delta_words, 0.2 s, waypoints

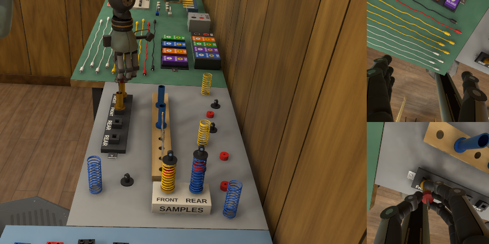R -139 534 1033, 2 100 -6, 52 -6 -85, 15, tips 0 -18 145, 23 1 144, 0 14 146, -23 5 146. L -220 372 1344, 0 100 0, 37 0 -93, 126, tips 0 76 145, 23 -74 147, 0 -74 147, -23 -74 147. Base. Camera 1451, 5 55 83, 100 -8 0

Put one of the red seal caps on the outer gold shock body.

R down 4 tipaway 0 close 14t500509496i500501499m500491497r500495498 L right 0 tipaway 0 B500500501
